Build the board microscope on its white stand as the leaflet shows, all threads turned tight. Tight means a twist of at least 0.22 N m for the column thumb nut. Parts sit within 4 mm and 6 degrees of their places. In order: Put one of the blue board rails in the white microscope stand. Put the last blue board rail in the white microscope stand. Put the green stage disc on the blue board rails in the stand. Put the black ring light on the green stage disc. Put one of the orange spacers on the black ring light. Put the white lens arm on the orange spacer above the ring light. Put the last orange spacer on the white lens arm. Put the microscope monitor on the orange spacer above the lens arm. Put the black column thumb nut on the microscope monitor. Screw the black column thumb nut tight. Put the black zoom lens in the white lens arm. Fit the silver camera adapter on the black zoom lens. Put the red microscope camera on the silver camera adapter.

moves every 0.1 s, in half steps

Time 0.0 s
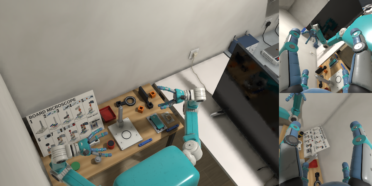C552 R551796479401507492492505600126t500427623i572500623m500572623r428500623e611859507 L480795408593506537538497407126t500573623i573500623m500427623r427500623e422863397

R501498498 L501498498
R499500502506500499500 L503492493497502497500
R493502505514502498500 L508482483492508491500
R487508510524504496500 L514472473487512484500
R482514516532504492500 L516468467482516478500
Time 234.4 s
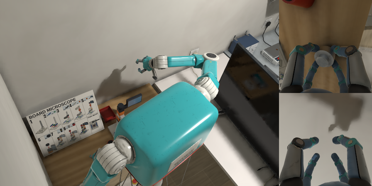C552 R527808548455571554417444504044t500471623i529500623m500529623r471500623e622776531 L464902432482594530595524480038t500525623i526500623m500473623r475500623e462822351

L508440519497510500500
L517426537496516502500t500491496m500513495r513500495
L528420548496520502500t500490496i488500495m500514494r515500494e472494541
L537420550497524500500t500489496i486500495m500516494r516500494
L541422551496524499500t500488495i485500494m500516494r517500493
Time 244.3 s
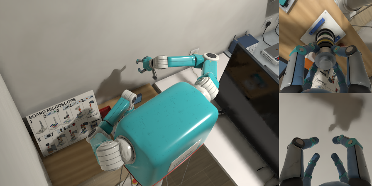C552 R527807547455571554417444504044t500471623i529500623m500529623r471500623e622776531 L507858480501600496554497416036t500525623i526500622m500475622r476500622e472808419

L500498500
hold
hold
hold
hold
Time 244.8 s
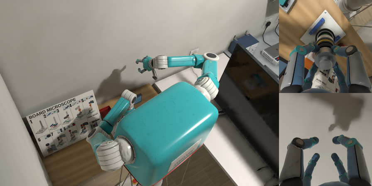C552 R527808548455571554417444504044t500471623i529500623m500529623r471500623e622776531 L507858480501600496554496416036t500525623i526500622m500475622r476500622e472809419

hold
L501500498
L501502498
L501506498
L501508498
hold
L500498500500500500500
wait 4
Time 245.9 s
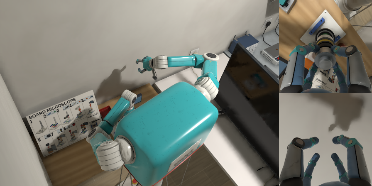C552 R527808548455571554417444504044t500471623i529500623m500529623r471500623e622776531 L507858480500600497554497416036t500525623i526500622m500475622r476500622e472809419

hold
hold
L501500498
L501504498
L501506498
L501508498
hold
L500498500500500500500
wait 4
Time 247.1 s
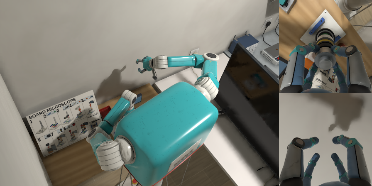C552 R527808548455571554417444504044t500471623i529500623m500529623r471500623e622776531 L507858480500600497554497416036t500525623i526500622m500475622r476500622e472809419

L500490500
L500482500
L502478501
L503480500
L501486498
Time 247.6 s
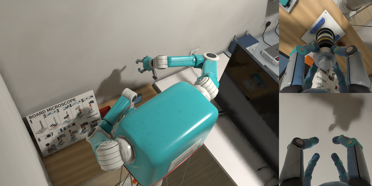C552 R527808548455571554417444504044t500471623i529500623m500529623r471500623e622776531 L507854480500600497554497416036t500524623i526500622m500475622r476500622e472808420

hold
hold
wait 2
L500502500
L500506500
L501508498
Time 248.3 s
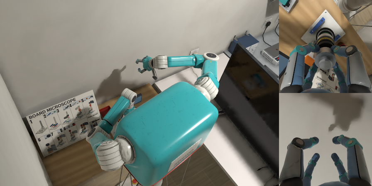C552 R527808548455571554417444504044t500471623i529500623m500529623r471500623e622776531 L507855481500600497554497416036t500525623i526500622m500475622r476500622e472808420

L501508498500498500500
L498508499
L500508500
L500508500
L498508499
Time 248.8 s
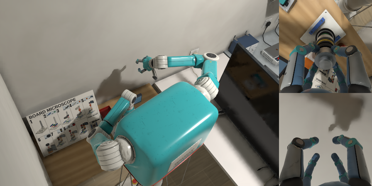C552 R527808548455571554417444504044t500471623i529500623m500529623r471500623e622776531 L507858480500600496555497417036t500525623i526500622m500475622r476500622e472809419

L498506499501498498500
L498508499
L500498500500500500500
hold
hold
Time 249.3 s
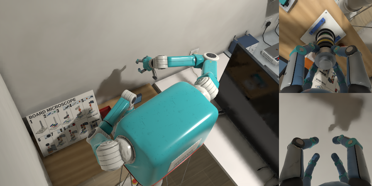C552 R527808548455571554417444504044t500471623i529500623m500529623r471500623e622776531 L507858480501600497555497417036t500525623i526500622m500475622r476500622e472809419

hold
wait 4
L501502498498500499500
L501506498
L501508498
hold
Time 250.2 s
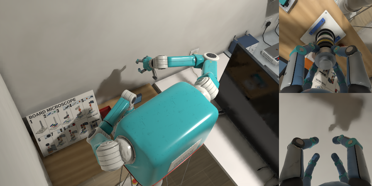C552 R527808547455571554417444504044t500471623i529500623m500529623r471500623e622776531 L507858480501600497555497417036t500525623i526500622m500475622r476500622e473809419

L500498500500500500500
hold
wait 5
L501500498
L501504498
L501506498
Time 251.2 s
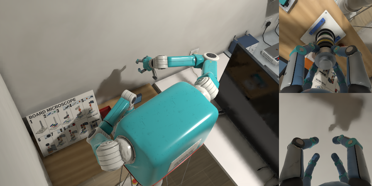C552 R527808548455571554417444504044t500471623i529500623m500529623r471500623e622776531 L507858480501600497555497417036t500525623i526500622m500475622r476500622e472809419

L501508498
hold
L500498500500500500500
hold
hold
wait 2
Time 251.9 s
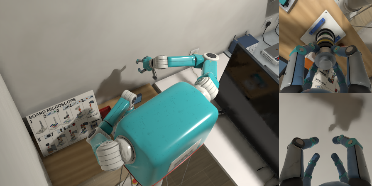C552 R527808548455571554417444504044t500471623i529500623m500529623r471500623e622776531 L507858480501600497555497417036t500525623i526500622m500475622r476500622e472809419

L500490500
L500482500
L502478501
L502480501
L501486498
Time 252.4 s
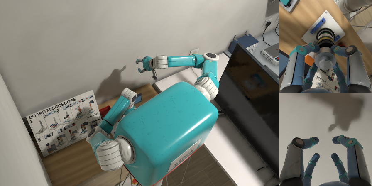C552 R527808548455571554417444504044t500471623i529500623m500529623r471500623e622776531 L507854481501600497555497417036t500525623i526500622m500475622r476500622e472808420

hold
hold
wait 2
L501498498500498500500
L503500497500496500500
L504502498
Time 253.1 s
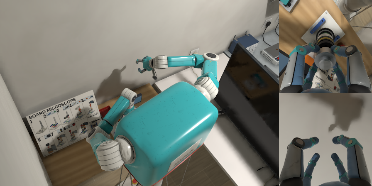C552 R527808548455571554417444504044t500471623i529500623m500529623r471500623e622776531 L507854480501600497557497418036t500525623i526500622m500475622r476500622e472809419

L504502498500498500500
L501504498
L501508498
L498508499
L500508500
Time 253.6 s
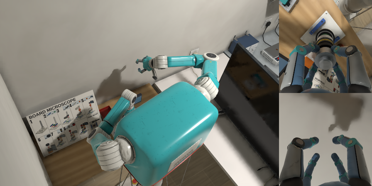C552 R527808548455571554417444504044t500471623i529500623m500529623r471500623e622776531 L507856480501600497557497418036t500525623i526500622m500475622r476500622e473809419

L500508500
L501508498
L501508498
L501508498
L500498500
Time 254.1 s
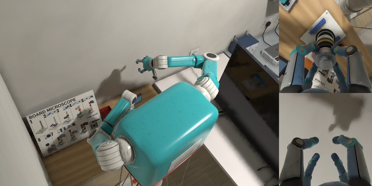C552 R527808547455571554417444504044t500471623i529500623m500529623r471500623e622776531 L507858480501600497557497418036t500525623i526500622m500475622r476500622e473809419

hold
hold
L501498498
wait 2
L501490498
L501482498
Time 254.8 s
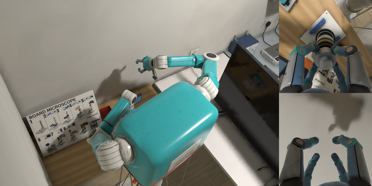C552 R527808548455571554417444504044t500471623i529500623m500529623r471500623e622776531 L508857480501600497557497418036t500525623i526500622m500475622r476500622e473809419

L500478500
L500480500
hold
L501494498
hold
hold
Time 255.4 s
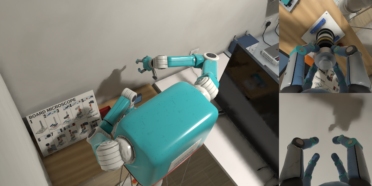C552 R527808548455571554417444504044t500471623i529500623m500529623r471500623e622776531 L507854480501600497557497418036t500525623i526500622m500475622r476500622e473809419

hold
L500500500
L500500500500498500500
L501502498500496500500
L501502498502496501500
L501504498
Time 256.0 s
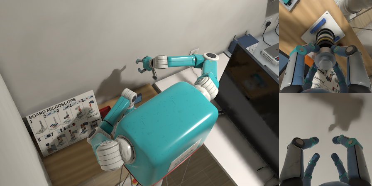C552 R527808548455571554417444504044t500471623i529500623m500529623r471500623e622776531 L507855480501600497559497419036t500525623i526500622m500475622r476500622e473809419

L501506498
L500508500
L500508500
L500506500
L500506500
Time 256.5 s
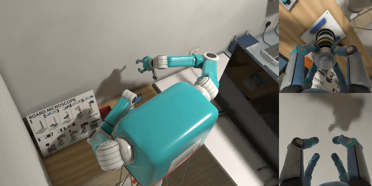C552 R527808548455571554417444504044t500471623i529500623m500529623r471500623e622776531 L507857480501600497559497419036t500525623i526500622m500475622r476500622e473810419

hold
L501500498
hold
hold
L498500499
L497500497
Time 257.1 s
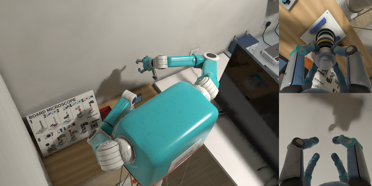C552 R527808548455571554417444504044t500471623i529500623m500529623r471500623e622776531 L507858480501600498559498419036t500525623i526500622m500475622r476500622e473810418

L495500496
hold
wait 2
L497500497
L494500495
L494500495
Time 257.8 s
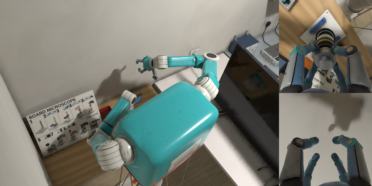C552 R527808548454571554417444504044t500471623i529500623m500529623r471500623e622776531 L507858480501600498559498419036t500525623i526500622m500475622r476500622e473810418

hold
hold
L500498500500500500500
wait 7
Lt500492497i490500496m500511496r511500496
Lt500498499i497500499m500503499r503500499
Lt500501500i501500500m500499500r499500500
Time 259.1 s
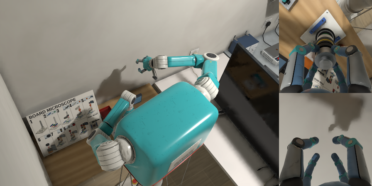C552 R527808548455571554417444504044t500471623i529500623m500529623r471500623e622776531 L507857480501600498559498419038t500526623i527500622m500475622r475500622e473810418

Lt500502500i502500500m500498500r498500500
Lt500503500i503500500m500497500r497500500
Lt500504500i504500500m500496500r495500500
Lt500507500i507500500m500493500r493500500
Lr493500500
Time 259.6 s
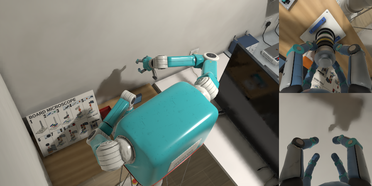C552 R527808548455571554417444504044t500471623i529500623m500529623r471500623e622776531 L506858480501600498559498419050t500532623i533500623m500469623r469500623e472810418

Li503500500
hold
L501492498
L500476497499500502500
L493456492500500500500
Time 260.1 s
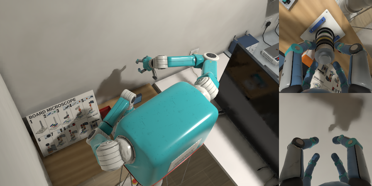C552 R527808548455571554417444504044t500471623i529500623m500529623r471500623e622776531 L506854480501600497559498419055t500535623i535500623m500466622r466500623e472810418

L483434476508500496500
L471430459518502494500t500503500i503500500m500496500r497500500e427498467
L461456437526504493500e395494439
L456486431528506494500e407506415
L474498453518504497500e452510435
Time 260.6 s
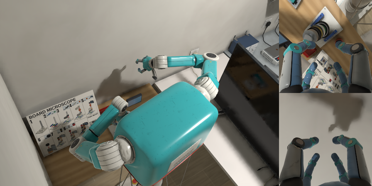C552 R526808548455571554417444504044t500471623i529500623m500529623r471500623e622776531 L497844467506598517557511418061t500537623i537500623m500463622r463500623e453810405

Lm500499501r499500501
hold
hold
L498498499
hold
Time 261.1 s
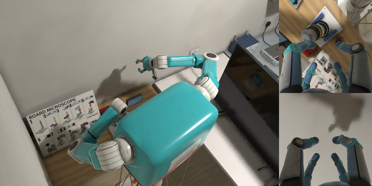C552 R527808548455571554417444504044t500471623i529500623m500529623r471500623e622776531 L497843466506598518556512418062t500538623i537500623m500462623r462500623e452810402

hold
hold
L498498499
hold
hold
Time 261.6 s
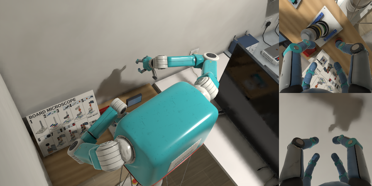C552 R527808548455571554417444504044t500471623i529500623m500529623r471500623e622776531 L497843466506598518556512418062t500538623i537500623m500462623r462500623e452810402

L499502494503500500500
L488532477513502497500
L476564460525504494500
L468582456528502497500
L469592462525502497500
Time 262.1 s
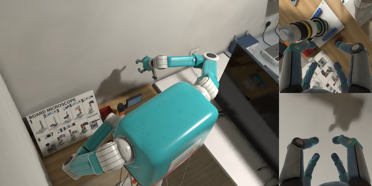C552 R526808547455571554417444504044t500471623i529500623m500529623r471500623e622776531 L491858459508594534555524420062t500538623i537500623m500462623r462500624e448815384

L471598472522502498500
L471598479522502498500e502508424
L470596483521502496500e504504441
L469590488521500494500e508504455
L475568493518500494500
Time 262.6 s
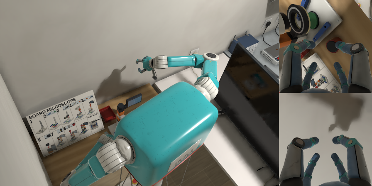C552 R527808548455571554417444504044t500471623i529500623m500529623r471500623e622776531 L483885454512585551555537425062t500538623i537500623m500462623r462500624e449817365

L484544497513502497500
L493520499507502498500
hold
hold
hold
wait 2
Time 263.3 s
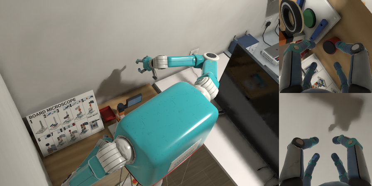C552 R527808548455571554417444504044t500471623i529500623m500529623r471500623e622776531 L481889454514583554555539426062t500538623i537500623m500462623r462500624e449817363

L502498504
hold
hold
hold
L501512508
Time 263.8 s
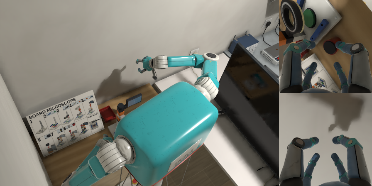C552 R527808548455571554417444504044t500471623i529500623m500529623r471500623e622776531 L482889455514583554555539426062t500538623i537500623m500462623r462500624e450817364

L501530518
L500550523499498502500
L501560518
L502552510
L502534501
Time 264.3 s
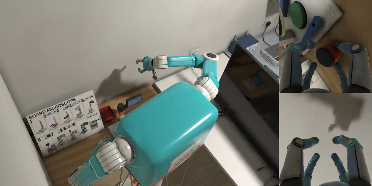C552 R527808548455571554417444504044t500471623i529500623m500529623r471500623e622776531 L481903460513583554555539426062t500538623i537500623m500462623r462500624e455821371

L501516498
hold
L500500497
Lr499500500
Lt500496500i497500501m500505500r504500500
Lt500495500i496500501r505500500
Li496500500m500505500r505500500
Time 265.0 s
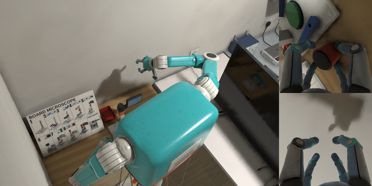C552 R527808548455571554417444504044t500471623i529500623m500529623r471500623e622776531 L481904459513583554555539426057t500535623i536500623m500465623r466500623e456821372

L500498500502500501500t500495500i495500500m500506500r505500500
Lt500495500i495500500m500506500r505500500
Lt500498500i495500500m500506500r505500500
Lt500497500i496500499m500505499r505500499
Lt500493497i489500496m500511496r511500496
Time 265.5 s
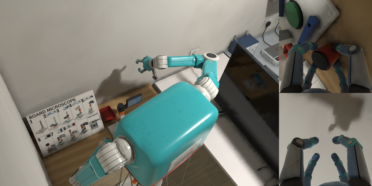C552 R527808548455571554417444504044t500471623i529500623m500529623r471500623e622776531 L481904459513583554555540427050t500532624i532500624m500469624r469500624e457822372

Lt500488496i483500494m500517493r517500494
Li483500494m500517493r517500493
Lm500516494r517500494
Li485500495
Lm500515495
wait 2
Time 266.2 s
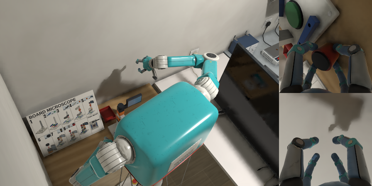C552 R527808548455571554417444504044t500471623i529500623m500529623r471500623e622776531 L481904459513583554555540427047t500531623i531500623m500471623r470500623e457822372

L500478500
L502456501
L501430506e472486490
L500412510499500502500
L503400515
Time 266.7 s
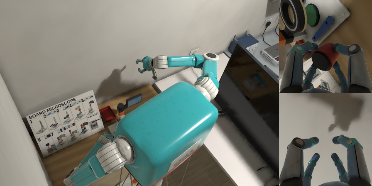C552 R527808548455571554417444504044t500471623i529500623m500529623r471500623e622776531 L481888461512583554555540426047t500531623i531500622m500471623r470500623e451819370

L508398519499500502500
L513398518499500502500
L516400521e480486528
L522402523499500502500e484486539
L527402527497498500500e492488548
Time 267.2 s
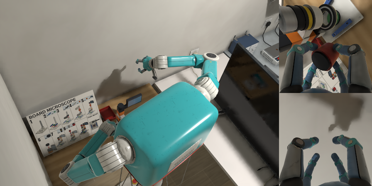C552 R527808548455571554417444504044t500471623i529500623m500529623r471500623e622776531 L486861467511584553555540426047t500531623i531500622m500471623r470500623e446815375

L534404528t500488496i485501495r516501494
L540408527497500500500i485501495r516501494
L547414530i485501495r516501494
L556426535498500499500i485501495r516501494
L566460533i485502495r516502494
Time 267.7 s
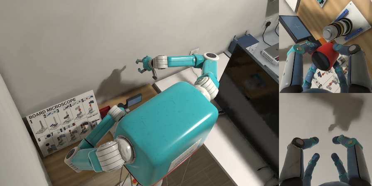C552 R527808548455571554417444504044t500471623i529500623m500529623r471500623e622776531 L499839477511585551555538426047t500530623i531500622m500471623r470500623e449813393

L567494528497500500500i485502495r516502494
L544518515i485502495r516502494e529506528
L519526505i485502495r516502494
L503518500i485502495r516502494
L500504500501500498500i485502495r516502494
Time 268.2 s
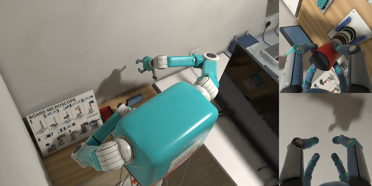C552 R527808548455571554417444504044t500471623i529500623m500529623r471500623e622776531 L507844480511586550555537425047t500530623i531500622m500471623r470500623e456815399

Li485502495r516502494
L501498498i485502495r516502494
Li485502495r516502494
Li485502495r516502494
L500498497i485502495r516502494
Li485502495r516502494
Li485502495r516502494
Li485502495r516502494
Li485502495r516502494
Li485503495r516503494
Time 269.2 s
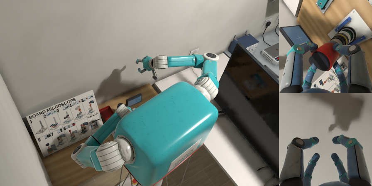C552 R527808548455571554417444504044t500471623i529500623m500529623r471500623e622776531 L507844480511585551556537425047t500530623i531500622m500471623r470500623e456815399

L501498498
L503502500499498502500
L504506501497498500500
L503508503498498499500
L502508501
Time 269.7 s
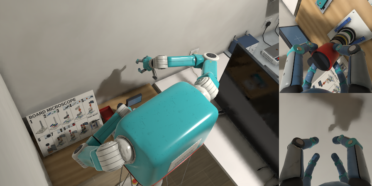C552 R527808548455571554417444504044t500471623i529500623m500529623r471500623e622776531 L507846480511586550557536426047t500530623i531500622m500471623r470500623e457815399

L501508498
L501506498
L501506498
L500508500
L500508500
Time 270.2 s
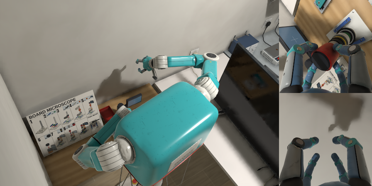C552 R527808548455571554417444504044t500471623i529500623m500529623r471500623e622776531 L507849480511586550557536426047t500531623i531500622m500471623r470500623e458816398

L501504498
L501500498
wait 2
Lt500494499i492500498m500508498r508500498
L500500500t500501500i499500500m500501500r500500501
Lt500502500i501500500m500499500r499500500
Lt500503500i503500500m500498500r497500500
Lt500503500i503500500m500496500r496500500
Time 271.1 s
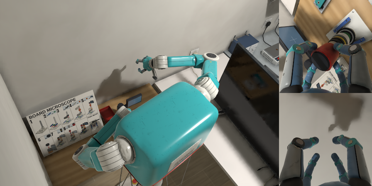C552 R527808548455571554417444504044t500471623i529500623m500529623r471500623e622776531 L507849480511586550557536426051t500533623i533500623m500469623r469500623e458816398

Lt500505500i505500500m500494500r494500500
L501498498i504500500
hold
hold
Lm500499500
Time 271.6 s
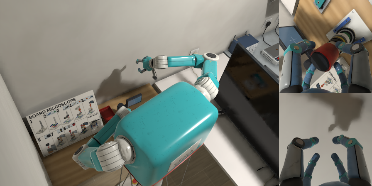C552 R527808548455571554417444504044t500471623i529500623m500529623r471500623e622776531 L507850480511586550557536426061t500538623i537500623m500463623r463500623e458816398

L501486498
L501466498
L488446496501496498500
L463432491504488495500
L439432487506480489500t500509500i509500500m500491500r491500500
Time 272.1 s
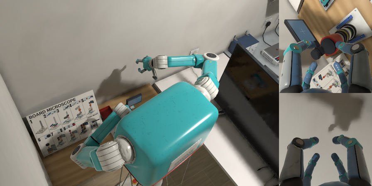C552 R527808548454571554417444504044t500471623i529500623m500529623r471500623e622776531 L503839479510585551560536429062t500538623i537500623m500463623r463500623e455815398

L418442488508474486500t500514500i514500500m500486500r486500500
L405458493508470483500m500487500r487500500e459492452
L399474501508470483500i508500500
L397494510509472482500
L397512517509472479500
